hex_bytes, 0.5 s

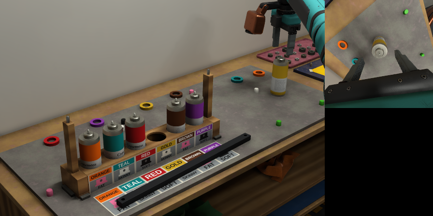R 401 555 1574, 0 100 0, 33 0 -95, 78. Base. Camera 738, 0 44 90, 100 1 0

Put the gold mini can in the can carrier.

7F5813A60800800800498800800800
